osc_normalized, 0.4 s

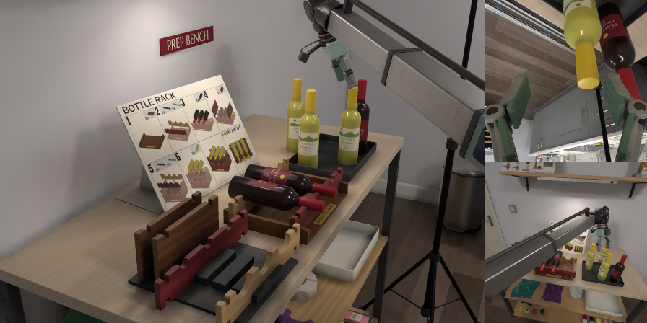R 691 -661 270, -31 -24 -92, 62 -78 0, 73. Camera 244 817 642, 43 -82 -38, -88 -47 0

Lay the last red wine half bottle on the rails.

[-0.016, -0.501, 0.103, -0.253, 0.268, 0.198, -0.52]
